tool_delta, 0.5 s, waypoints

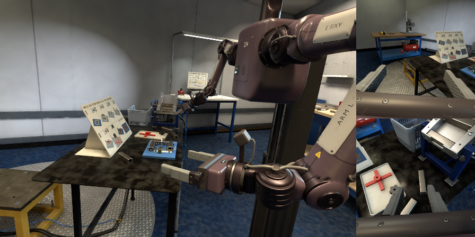R 30 289 1405, -64 61 47, 59 0 81, 44. L 22 214 449, -84 7 53, 54 4 84, 110. Base. Camera 462, 2 23 97, 100 -7 0

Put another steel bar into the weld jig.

R484476552472495524500 L500500500500500500500
